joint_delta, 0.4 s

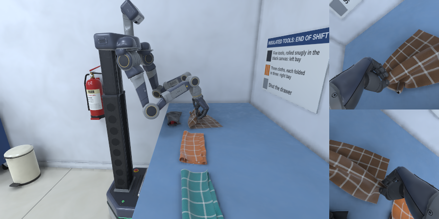R joints 13 26 -34 94 12 -96 27, 472 -95 899, -32 10 -94, 95 0 -32, 0, tips 17 40 124, 22 52 126, 4 48 126, -13 47 122, -27 49 109. L joints 40 24 -60 103 11 -88 31, 471 145 897, -17 -8 -98, -98 -7 17, 7, tips 15 -36 124, 21 -58 125, 4 -58 125, -12 -57 121, -27 -58 109. Torso joints 642. Base. Camera 389 -1168 1282, -12 95 -30, 99 11 -4

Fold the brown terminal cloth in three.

R504489496536481508500500t500514495i498489496m500496497r500500500l500500500 L521489513515521509485518t500510500i500491500m500490500r500489500l500488500 B500500500
